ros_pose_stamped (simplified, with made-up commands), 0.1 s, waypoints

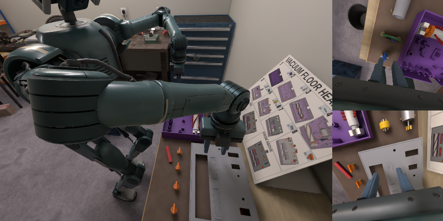R 532 -238 92, 0 0 -100, 100 -1 0, 42. L 387 169 82, 0 0 -100, 6 -100 0, 22. Base. Camera 430 -528 507, -13 74 -66, 99 14 -4
right_pose: {position: {x: 0.5320, y: -0.2385, z: 0.0917}, orientation: {x: 0.710, y: 0.704, z: 0.002, w: 0.000}}
right_gripper: {position: 0.0423}
left_pose: {position: {x: 0.3867, y: 0.1688, z: 0.0820}, orientation: {x: 1.000, y: 0.031, z: 0.000, w: 0.001}}
left_gripper: {position: 0.0216}
base: {forward: 0.0000, left: 0.0000, turn_left: 0.000}

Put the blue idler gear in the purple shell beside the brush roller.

right_pose: {position: {x: 0.5324, y: -0.2388, z: 0.0912}, orientation: {x: 0.710, y: 0.704, z: 0.001, w: 0.000}}
left_pose: {position: {x: 0.3830, y: 0.1770, z: 0.0752}, orientation: {x: 1.000, y: -0.005, z: 0.000, w: 0.001}}
base: {forward: 0.0001, left: -0.0001, turn_left: 0.000}
